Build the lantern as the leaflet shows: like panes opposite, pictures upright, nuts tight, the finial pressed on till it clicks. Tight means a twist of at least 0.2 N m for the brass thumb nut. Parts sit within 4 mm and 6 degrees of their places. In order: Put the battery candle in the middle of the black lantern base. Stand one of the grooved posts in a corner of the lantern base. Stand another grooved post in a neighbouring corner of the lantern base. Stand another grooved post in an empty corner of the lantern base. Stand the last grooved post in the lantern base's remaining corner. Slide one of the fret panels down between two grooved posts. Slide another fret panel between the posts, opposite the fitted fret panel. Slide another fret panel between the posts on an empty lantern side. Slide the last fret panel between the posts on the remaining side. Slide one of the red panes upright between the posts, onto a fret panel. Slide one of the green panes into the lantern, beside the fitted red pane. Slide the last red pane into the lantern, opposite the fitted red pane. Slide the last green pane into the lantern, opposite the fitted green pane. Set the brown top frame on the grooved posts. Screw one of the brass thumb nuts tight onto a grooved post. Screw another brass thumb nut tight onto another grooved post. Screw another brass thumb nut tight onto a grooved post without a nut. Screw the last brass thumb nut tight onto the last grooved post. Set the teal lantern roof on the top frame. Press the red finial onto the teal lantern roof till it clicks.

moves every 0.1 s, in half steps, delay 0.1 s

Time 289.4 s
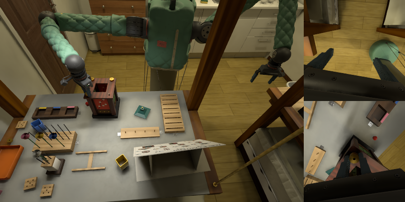C551 R415674409500600500437500577024e344618513 L697682452500600500400500510110e702551553

R500498503500606500500
R500498503500610500500
R500498503500608500500e502494493
R500498503500606500500
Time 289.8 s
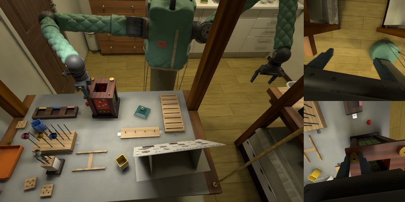C551 R415674409500600500510500599024e344617513 L697682452500600500400500509110e702551553

R498498504500598500500
R498498504500566500500
hold
R499498506500504500500
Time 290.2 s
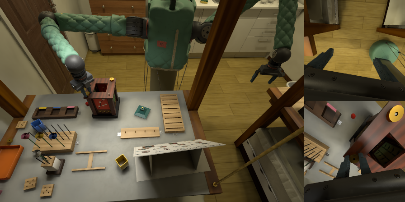C551 R415674409500600500562500578024e344617513 L697682452500600500400500509110e702551553

hold
hold
R499498506500498500512
hold
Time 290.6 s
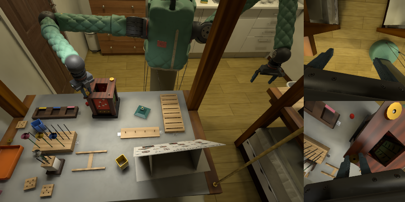C551 R415674409500600500563500578025e344617513 L697682452500600500400500509110e702551553

hold
hold
hold
hold
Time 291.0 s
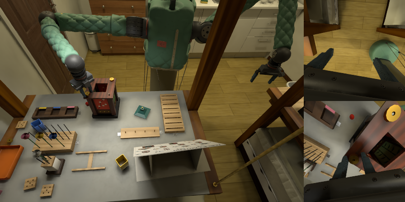C551 R415674409500600500562500578036e344617513 L696682453500600500400500510110e702551553

hold
R501496502500458500500
R501496502500414500500e501492494
R500498503500394500500
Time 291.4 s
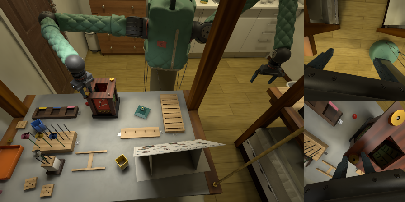C551 R415674409500600500536500593036e344617513 L697682452500600500400500510110e702551553

R500498503500392500500
R500498503500394500500e502494493
R500498500500392500500
R500496500500392500500
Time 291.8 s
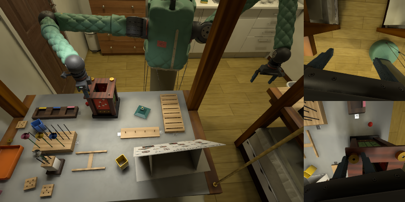C551 R415674409500600501460500592036e344616513 L696682452500600500400500509110e702551553

R500498503500392500500
R500498503500394500500e499496498
R500498503500392500500
R501496502500394500500
